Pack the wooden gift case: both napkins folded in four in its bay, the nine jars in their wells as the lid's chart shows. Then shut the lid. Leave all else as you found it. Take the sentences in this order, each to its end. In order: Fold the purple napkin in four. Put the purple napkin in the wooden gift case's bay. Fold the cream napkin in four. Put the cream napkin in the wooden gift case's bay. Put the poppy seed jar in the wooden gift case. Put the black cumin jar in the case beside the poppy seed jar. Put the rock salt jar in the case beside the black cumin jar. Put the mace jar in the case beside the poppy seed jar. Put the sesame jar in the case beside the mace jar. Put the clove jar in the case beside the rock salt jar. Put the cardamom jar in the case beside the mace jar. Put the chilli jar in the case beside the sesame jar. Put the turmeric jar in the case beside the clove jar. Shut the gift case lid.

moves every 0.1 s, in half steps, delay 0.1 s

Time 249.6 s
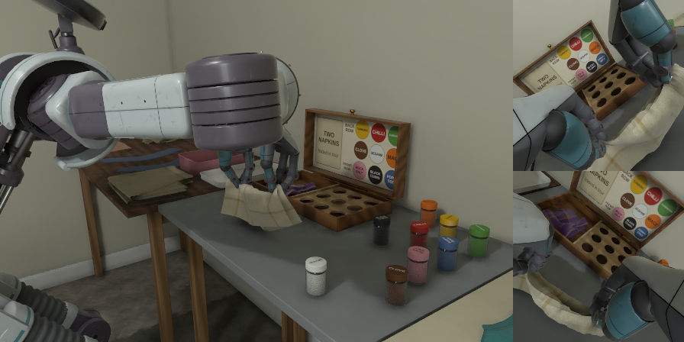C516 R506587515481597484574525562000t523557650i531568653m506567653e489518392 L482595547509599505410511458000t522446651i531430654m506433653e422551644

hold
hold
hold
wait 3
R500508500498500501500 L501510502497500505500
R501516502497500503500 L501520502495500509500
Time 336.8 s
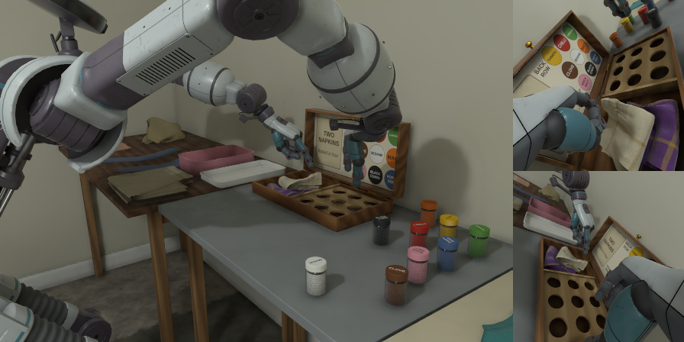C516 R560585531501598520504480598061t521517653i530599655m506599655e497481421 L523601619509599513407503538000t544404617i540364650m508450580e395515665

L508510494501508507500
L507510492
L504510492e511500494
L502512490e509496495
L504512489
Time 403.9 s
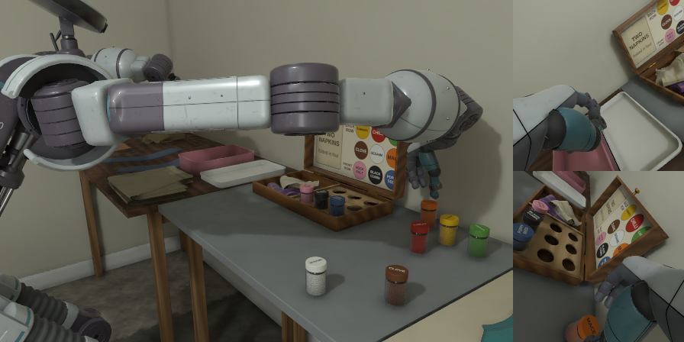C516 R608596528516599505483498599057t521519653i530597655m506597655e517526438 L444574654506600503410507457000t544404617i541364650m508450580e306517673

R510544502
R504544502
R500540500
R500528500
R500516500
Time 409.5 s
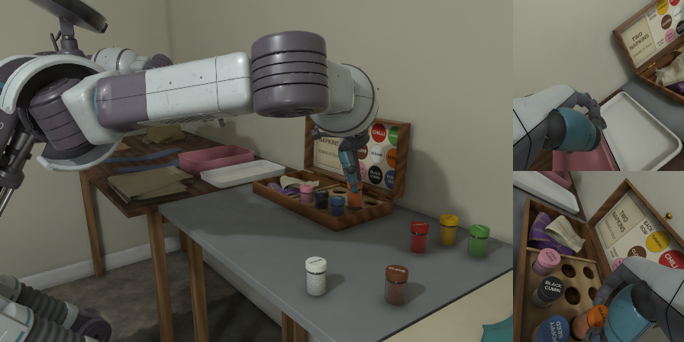C516 R563598548517599500513498599033t521531653i529584655m505584654e509514422 L444574654506600503410507457000t544404617i541364650m508450580e306517673

R498502501
R498506501t501519496i500487497m501493498
R500512500
R500518500
R500522500
R499524498t501518496i499488497m500494498
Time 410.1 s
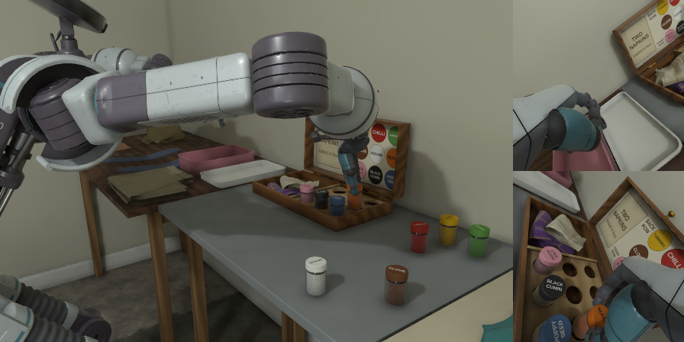C516 R563601548517599500513498599033t521530653i530584655m506584654e510514423 L444574654506600503410507457000t544404617i541364650m508450580e306517673

R499522498
R500518500t501516496i499489497
R500512500
R500510500e500510497
hold
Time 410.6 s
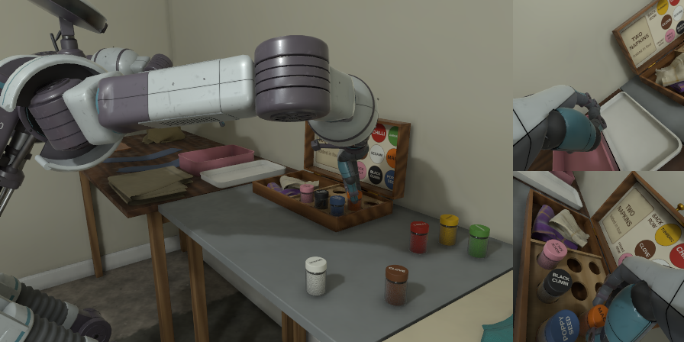C516 R563606548517599500513498599033t521530653i529584655m506584654e510516423 L444574654506600503410507457000t544404617i541364650m508450580e306517673

Rt501517496
Rt501518496
Ri500488497
Rt501514497i500491498m501495499
Rt501505499i500497499m500498499
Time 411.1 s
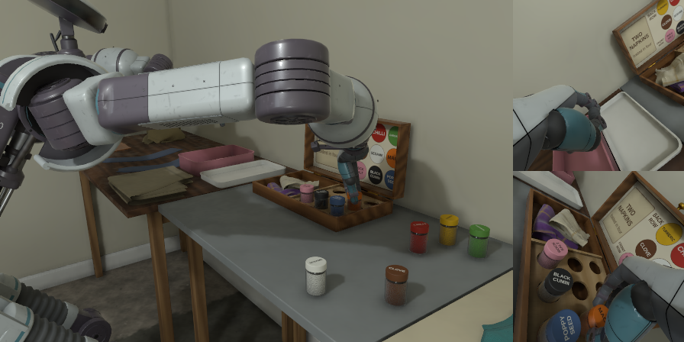C516 R563606548517599500513498599033t520530653i530584654m506584654e510517423 L444574654506600503410507457000t544404617i541364650m508450580e306517673

Rt500499500i499500500m500501500
Ri500501500
Rt500499500i500501500m500501500
Ri500501500m500501500
Rt500497500i500503500m500503500
Rt501493500i500507500m500507500
Rt501493500i500508500m500507500
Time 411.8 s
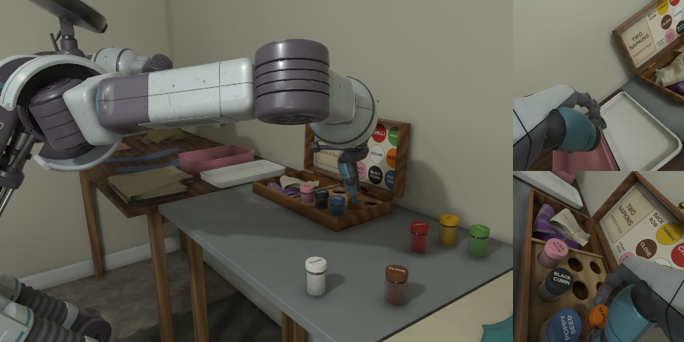C516 R563606548517599500513498599041t520527653i530588655m505588655e510517423 L444574654506600503410507457000t544404617i541364650m508450580e306517673

Rt501496500i500505500
hold
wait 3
R500488500
R500472500i500501500m500501500
R500450497
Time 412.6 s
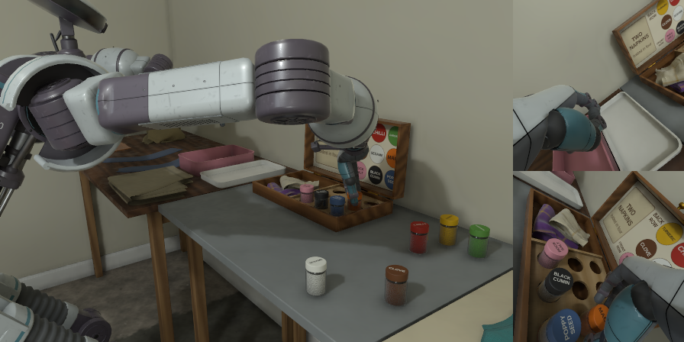C516 R563604548517599500513498599052t521521653i530594655m505594655e510516423 L444574654506600503410507457000t544404617i541364650m508450580e306517673

R495440491t500499500
R491448479500502500500
R486468467501504502500
R482486455501506504500
R478494448501506504500i500501500m500501500
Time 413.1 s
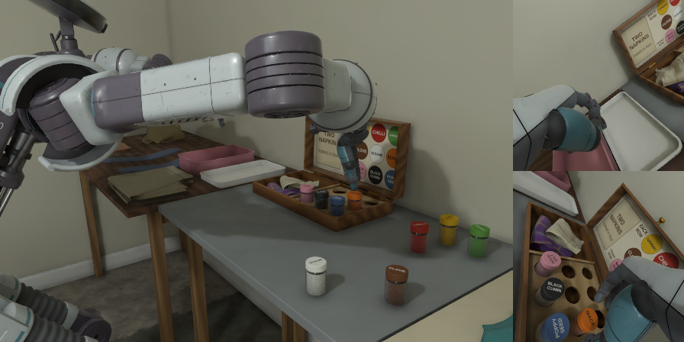C516 R561593543517599500515497599054t521521653i530595655m505595655e505514414 L444574654507600503410507457000t544404617i541364650m508450580e306517673

R475500440501506504500
R474500433501506504500
R471500426501506504500
R468500423501508504500t500499500
R466500420501508504500
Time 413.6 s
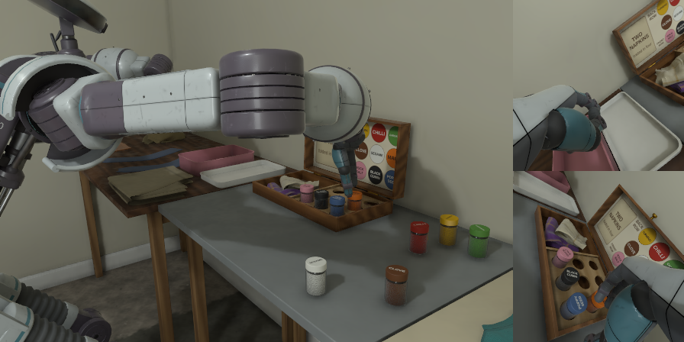C516 R554592525514599501521497598055t521521653i530596655m505596655e494521397 L444574654507600503410507457000t544404617i541364650m508450580e306517673

R465500415498506504500
R464500414498506504500
R464500414501508504500
R464500411501508504500
R463500409499506506500e419560442
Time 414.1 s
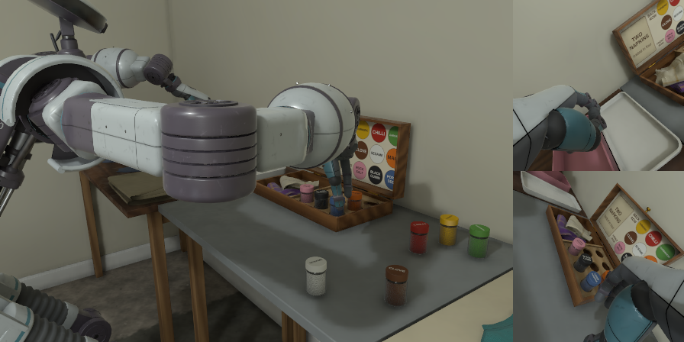C516 R545592505511599501527496596055t521520653i530596655m505596655e479533381 L444574654507600503410507457000t544404617i541364650m508450580e306517673

R464500411499506506500e417558449
R464500411499508506500i500501500m500501500e414560454
R465500415501508504500e416560463
R466500417499506506500e420550467
R467500421499506506500e425544474
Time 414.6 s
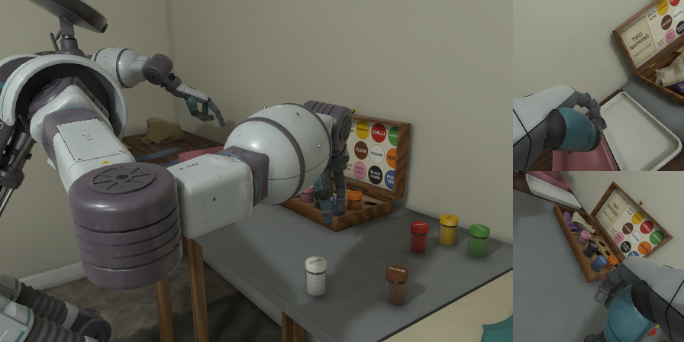C516 R535593482508600501533496594056t521520653i530596655m505597655e456550368 L444574654507600503410507457000t544404617i541364650m508450580e306517673

R471500426499508506500t500499500e428540478
R473500432501508504500e432534483
R475500438500506503500
R477500444498506504500
R481502451499506506500
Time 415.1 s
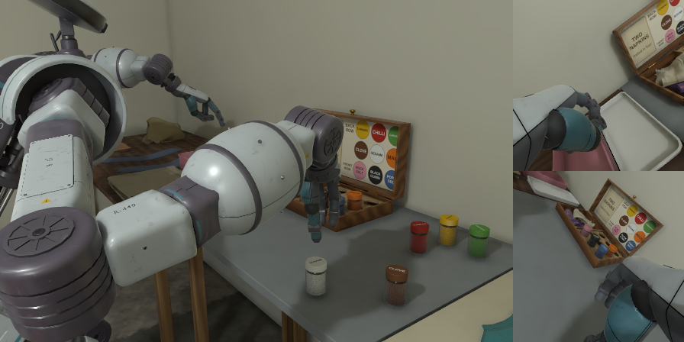C516 R527593461504600502539497592057t521519653i530597655m505597655e434562362 L444574654507600503410507457000t544404617i541364650m508450580e306517673

R486502460501508504500
R488506469501508504500
R491518479
R493534485
R498548491
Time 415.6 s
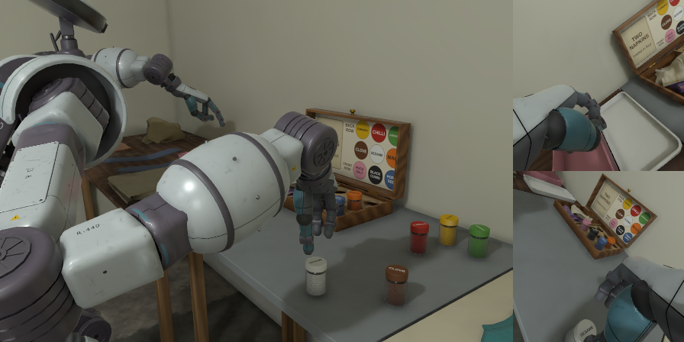C516 R523594453501600502544497590057t521519653i530597655m505597655e427566361 L444574654507600503410507457000t544404617i541364650m508450580e306517673

R499552496
R499544498e490498498
R499530498e497496500
R500514500
R500506500
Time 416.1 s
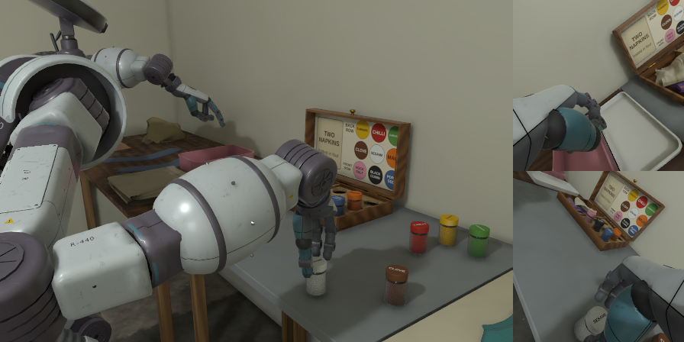C516 R523606452501600502544498590057t521519653i530597655m505597655e423567360 L444574654506600503410507457000t544404617i541364650m508450580e306517673

hold
hold
Rt500502500i500498500m500498500
Rt500505500i500495500m500494500
Rt500509500i500492500m500491500
Rt500511500i500490500m500490500
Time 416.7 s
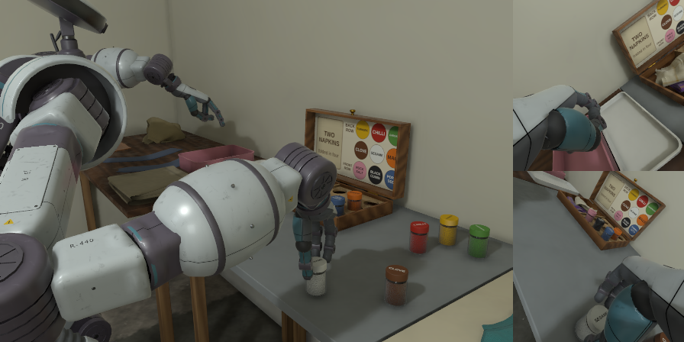C516 R523606452501600502544498590050t521522653i530593655m505593655e423567360 L444574654506600503410507457000t544404617i541364650m508450580e306517673

Rt500510500i500495500m500494500
Rt500503500i500495500m500494500
Rt500502499i500496499m501497499
Rt501514496i500489497m501494497
Rt502526493i500484496m501492497
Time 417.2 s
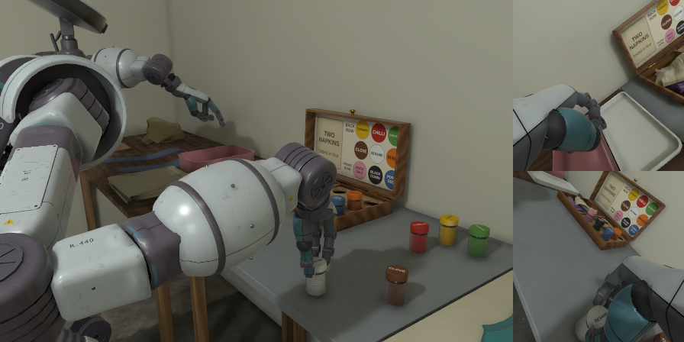C516 R523606452501600502544498590036t521529653i530585655m505585655e423567360 L444574654506600503410507457000t544404617i541364650m508450580e306517673

Rt502526493i500485496m500492497
Rm500491497
Rt502518496i499489497m500493498
Rt502517496
R500498500t502516496i499490497
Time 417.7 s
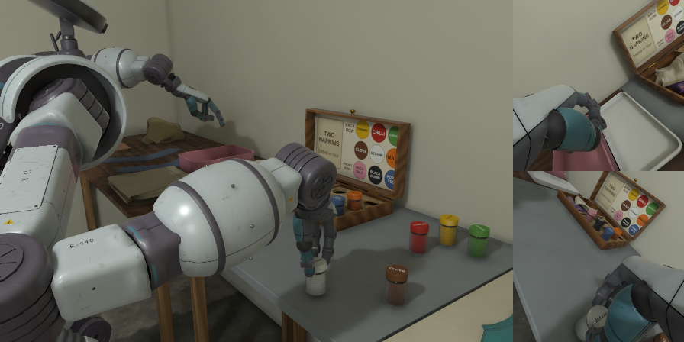C516 R523606452501600502544498590033t521531653i530584654m506585654e423567360 L444574654506600503410507457000t544404617i541364650m508450580e306517673

R500490500i500490498
R501478502t501515497i500491498
R503458503m500494499
R502440506500498500500
R502424509t501517496i499490497m501493498
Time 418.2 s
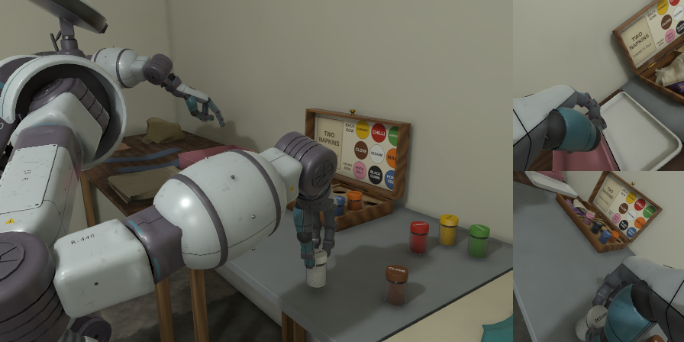C516 R523600452501600502544498590033t522530653i530584654m505585655e424567361 L444574654506600503410507457000t544404617i541364650m508450580e306517673

R503418513498496501500t501519495i499489497
R505430516t501520495i499488497e534480501
R506448521500498500500e532478502
R508474522500496500500
R507492528500494500500
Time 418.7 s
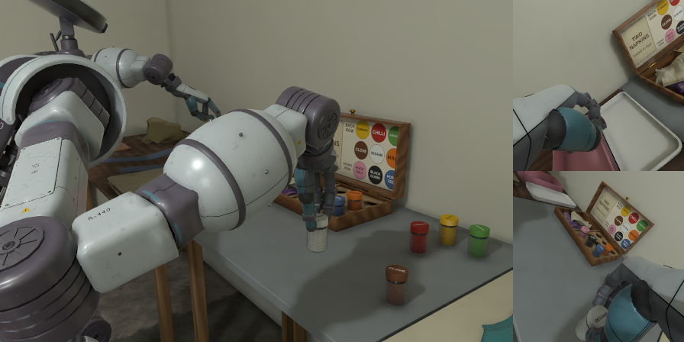C516 R524583457501600502541498591033t522531653i530584654m506584655e434562361 L444574654506600503410507457000t544404617i541364650m508450580e306517673

R512500537500494500500
R514500546500494500500
R517500556500494500500
R518502563t502519495i500489497
R521500570502496499500t501513497i500493498m500495498
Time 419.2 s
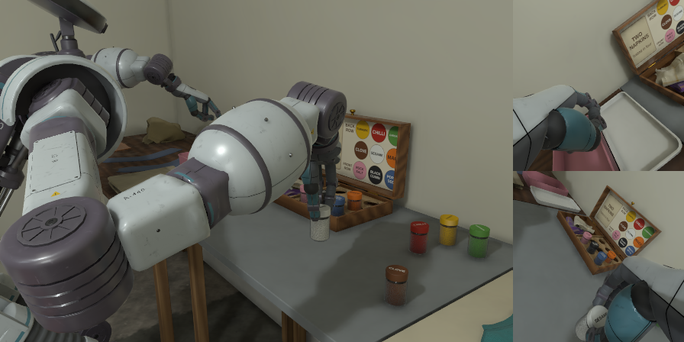C516 R528583469501600501537499593033t522531653i530584654m506585655e446556364 L444574654506600503410507457000t544404617i541364650m508450580e306517673

R523500576502494499500t501514497i500491498m500494498
R525500582500494500500t501517496i500490498m500493498
R526500587500494500500t502520495i500488497m500492497
R525500591502494499500
R524500594502494499500t501519495i499488497
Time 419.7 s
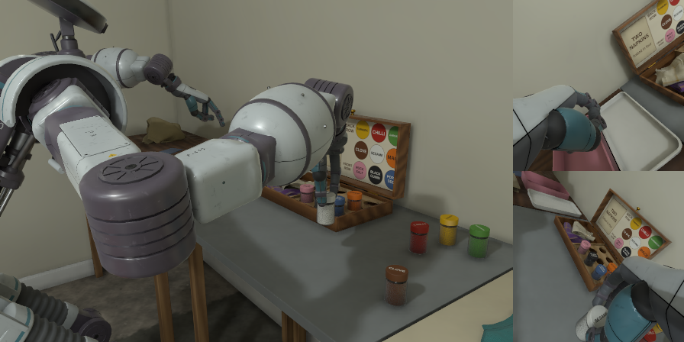C516 R534583489500600501532499595033t522531653i530584654m505584655e462546370 L444574654506600503410507457000t544404617i541364650m508450580e306517673

R528500595502494499500
R530500597502494499500
R530502597502496499500
R527502597502496499500
R527500597502494499500e570450574
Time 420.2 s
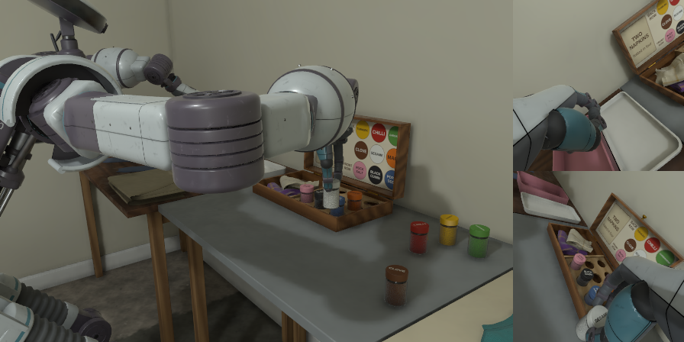C516 R542583517500600501527499596033t522531653i530584654m505584654e487525389 L444574654506600503410507457000t544404617i541364650m508450580e306517673

R527500594502494499500
R527502591502494499500
R526500587502494499500
R523500582502494499500
R523500576502496499500
